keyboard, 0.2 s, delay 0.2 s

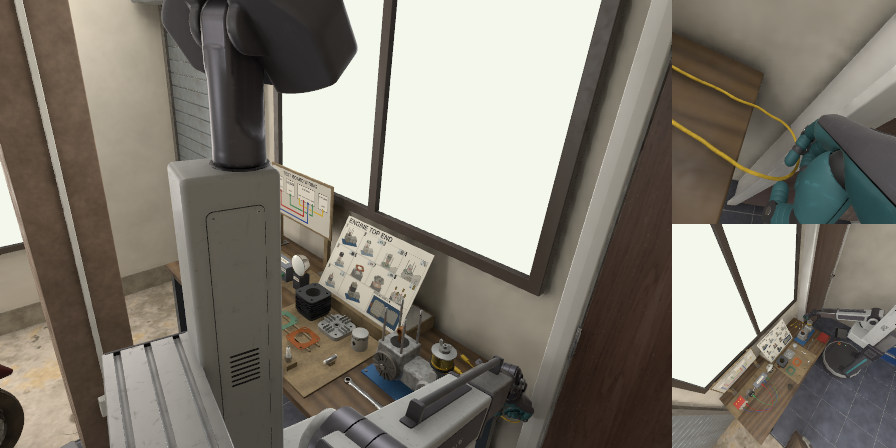R 518 969 886, -16 99 7, 92 12 37, 6, tips 18 30 104, 18 66 105, 6 36 87, -8 31 78, -18 32 70. Base. Camera 1729, 2 40 91, 100 -4 0

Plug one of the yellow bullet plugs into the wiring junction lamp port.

> a18 r13 w33 i4 q7 j2
